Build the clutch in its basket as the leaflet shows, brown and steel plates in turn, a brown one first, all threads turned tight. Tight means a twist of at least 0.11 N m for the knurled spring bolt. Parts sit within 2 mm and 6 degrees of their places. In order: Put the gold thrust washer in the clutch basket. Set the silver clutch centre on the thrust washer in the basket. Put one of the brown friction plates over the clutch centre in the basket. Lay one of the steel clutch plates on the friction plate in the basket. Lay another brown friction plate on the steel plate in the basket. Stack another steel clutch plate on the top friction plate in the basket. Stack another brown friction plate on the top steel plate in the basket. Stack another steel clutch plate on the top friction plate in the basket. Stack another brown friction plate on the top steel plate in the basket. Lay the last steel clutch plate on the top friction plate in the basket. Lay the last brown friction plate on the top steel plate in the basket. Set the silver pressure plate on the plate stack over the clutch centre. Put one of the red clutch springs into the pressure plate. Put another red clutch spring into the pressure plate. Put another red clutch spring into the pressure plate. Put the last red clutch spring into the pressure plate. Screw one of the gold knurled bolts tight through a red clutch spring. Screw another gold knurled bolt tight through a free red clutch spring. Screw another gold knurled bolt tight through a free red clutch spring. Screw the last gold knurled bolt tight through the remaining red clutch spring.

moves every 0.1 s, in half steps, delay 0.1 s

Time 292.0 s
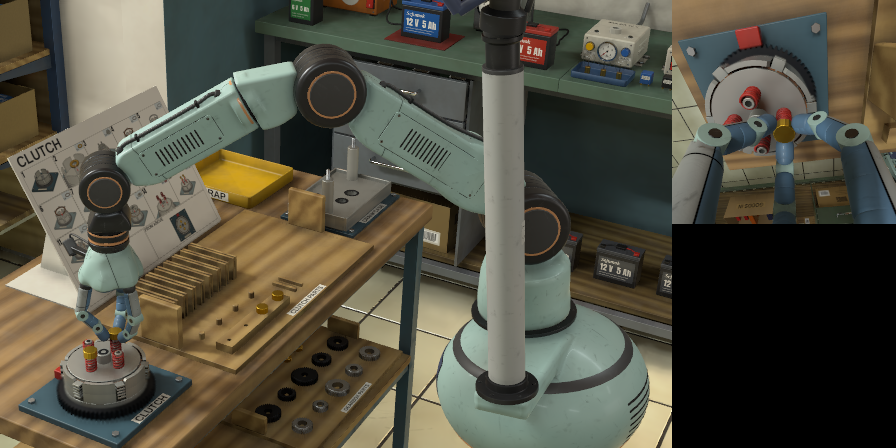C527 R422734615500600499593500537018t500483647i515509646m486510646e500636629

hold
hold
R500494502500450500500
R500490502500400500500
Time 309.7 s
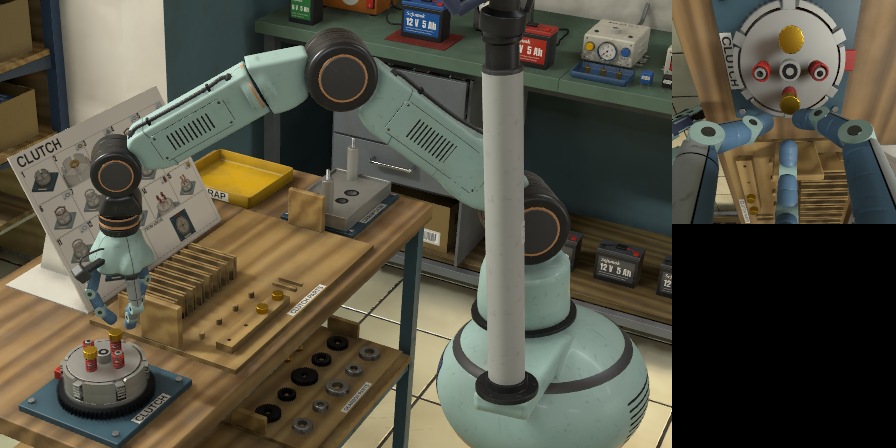C527 R429728621500600500440500580024t500480646i519508646m485512646e508626633

R577504571500444500500
R577508573500448498500i500501500
R575510573500450498500m499500500
R577512573502448498500
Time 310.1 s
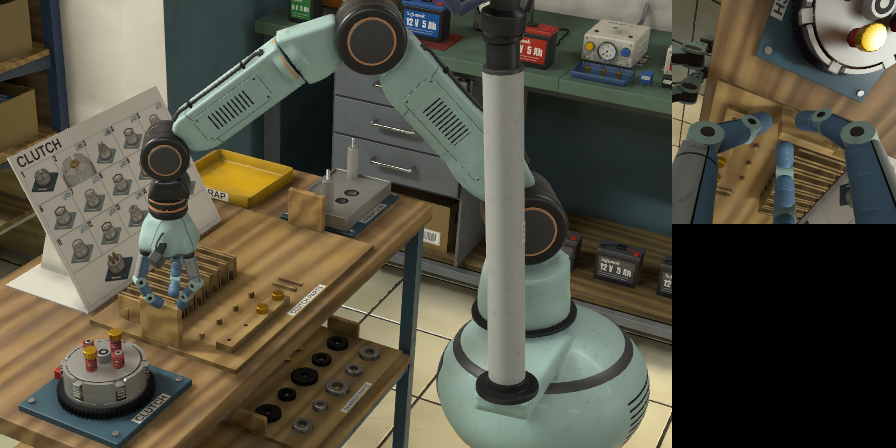C527 R445729637500600499412500548026t500478647i519510646m482511646e519616641

R575516571502448500500
R575520571500444500500
R575524571500438498500
R571532569502424498500
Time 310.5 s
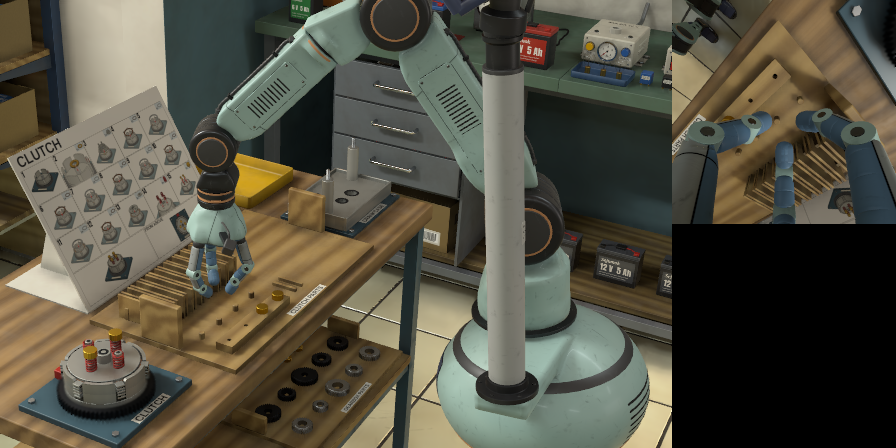C527 R462733653499600499400500509027t500478647i519510646m482511646e527611647

R562538560502414498500
R545542543502410498500
R528540526502412500500
R513530513502434500500
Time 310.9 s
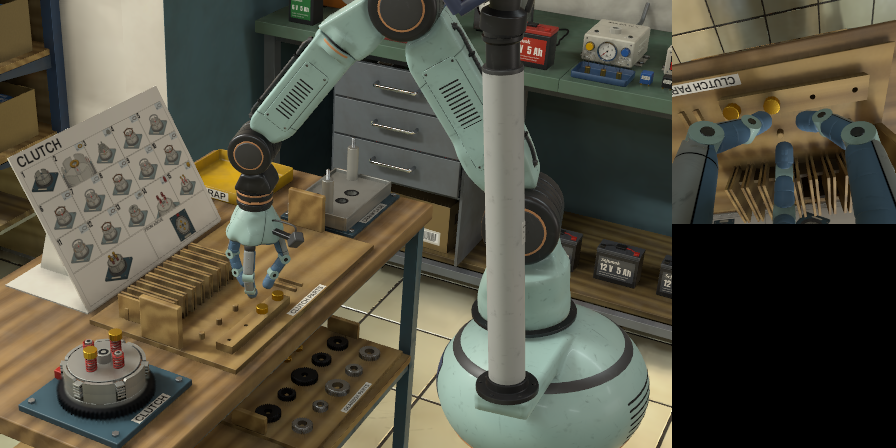C527 R474741664500600500415500448027t500478647i519510646m482511646e528611652

R506520504500460500500
R502510502500480500500
R500502500502492500500
hold
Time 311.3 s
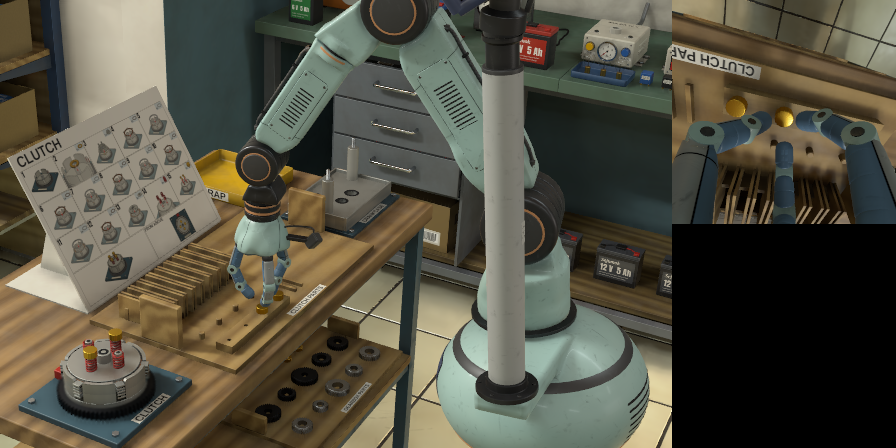C527 R475745665500600500432500427027t500478647i519510646m482511646e526612653

hold
hold
R498512500
R498524500498502498500
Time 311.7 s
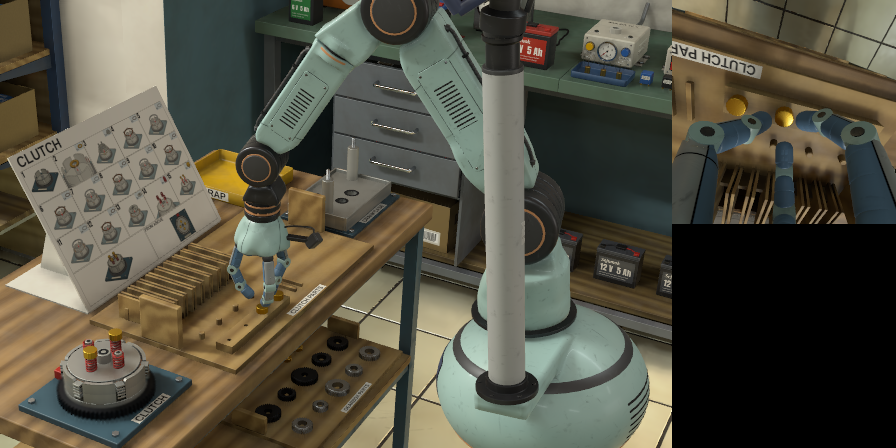C527 R475745665500600500432500426027t500478647i519510646m482511646e526613653

R500530500
R500526500
R500516500
hold
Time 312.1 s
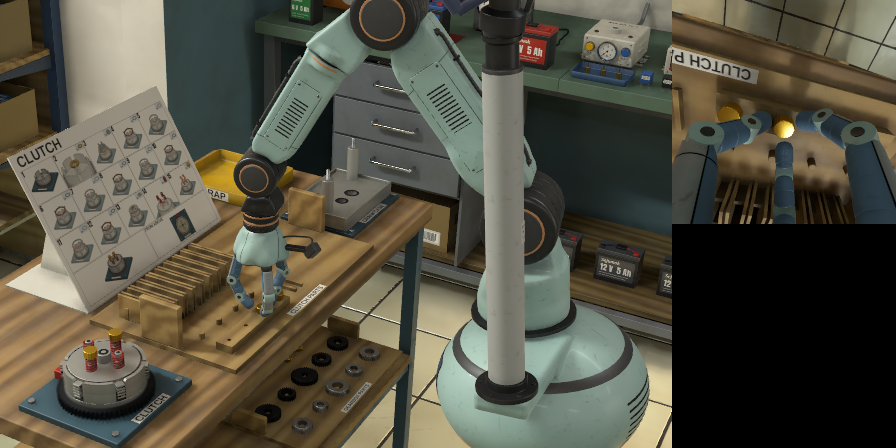C527 R475751665501600500432500427027t500479647i519510646m482511646e522615654

hold
Rt500505500i496498500m504498500
hold
Rt500505500i496498500m504498500
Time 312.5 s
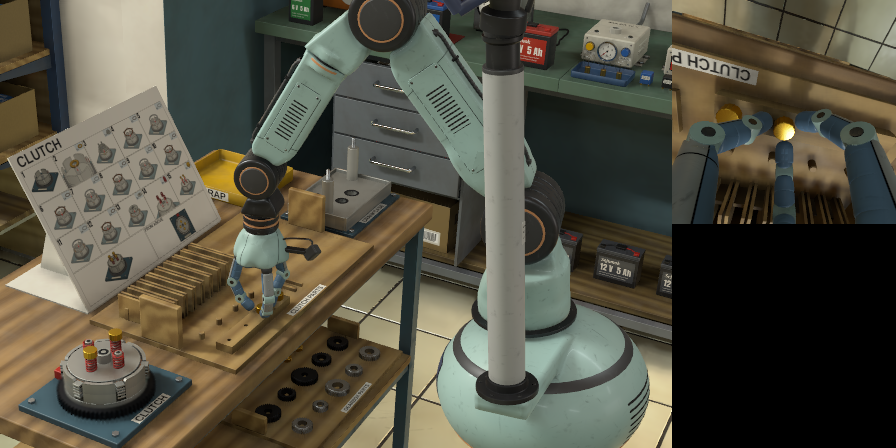C527 R475751665501600500432500427021t500482647i516509646m484510646e522615654

R500502498t500505500i496498500m504497500
Rt500501500i499500500m501499500
Rt500505497i493496496m507496496
Rt500510494i487492492m513492492
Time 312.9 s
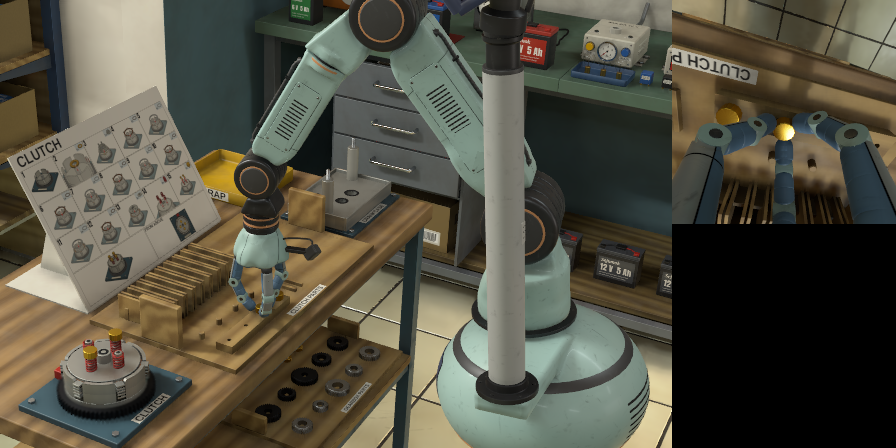C527 R475751665500600500432500427018t500483647i515509646m485509647e522615654

Rt500513493i485491491m517491490
Rm515492492
Rt500511495
hold
Ri486491492
hold
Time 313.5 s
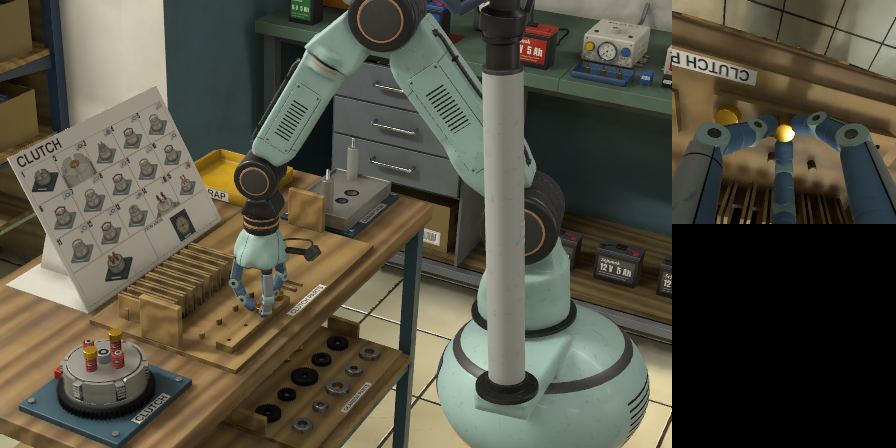C527 R475751665501600500432500427015t500485646i514508646m486508646e522615654

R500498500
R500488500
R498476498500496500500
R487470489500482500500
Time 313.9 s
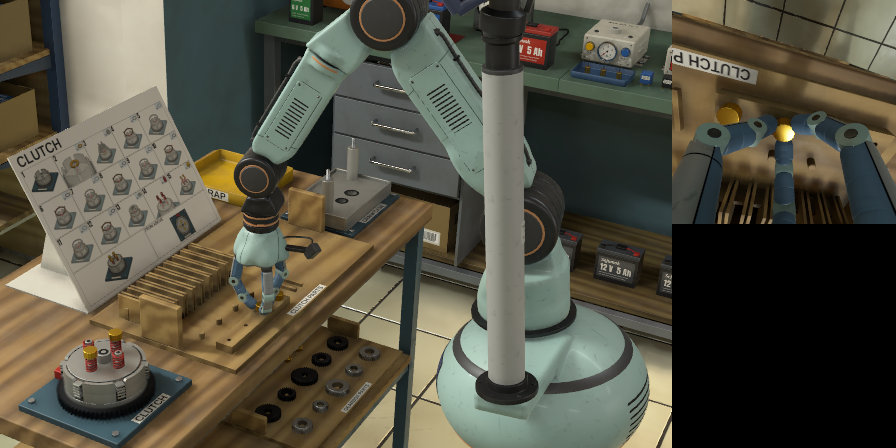C527 R475748665501600500433500426015t500484646i514508646m487508645e524614653

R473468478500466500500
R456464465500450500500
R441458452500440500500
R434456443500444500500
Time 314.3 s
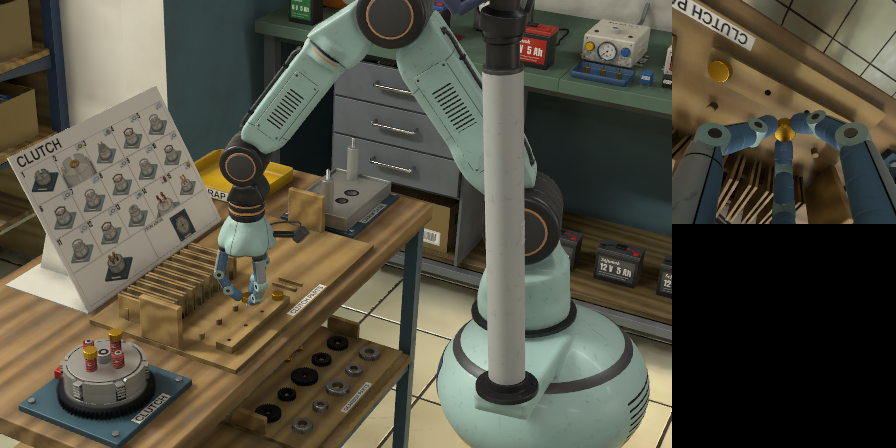C527 R466740658501600500461500408007t500489644i511504644m490505644e524613649

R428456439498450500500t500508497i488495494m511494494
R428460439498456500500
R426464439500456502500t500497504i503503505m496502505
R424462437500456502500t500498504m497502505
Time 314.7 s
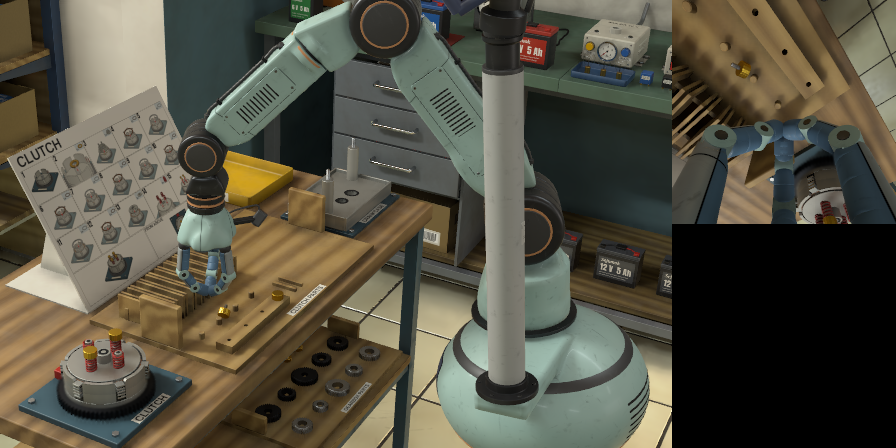C527 R450731645501600500496500400000t500491644i507503643m493504643e520616643

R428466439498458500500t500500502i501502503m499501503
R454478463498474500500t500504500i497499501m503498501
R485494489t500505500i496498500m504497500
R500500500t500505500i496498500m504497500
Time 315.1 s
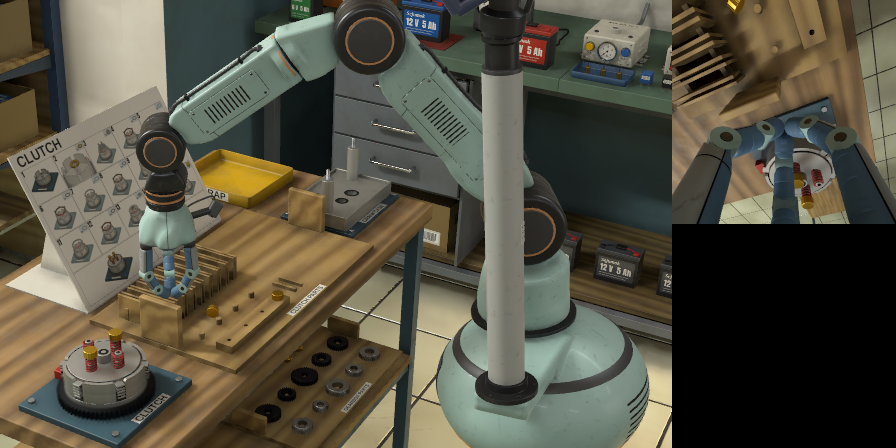C527 R440727636501600500517500401001t500492647i508505647m493504647e515619639

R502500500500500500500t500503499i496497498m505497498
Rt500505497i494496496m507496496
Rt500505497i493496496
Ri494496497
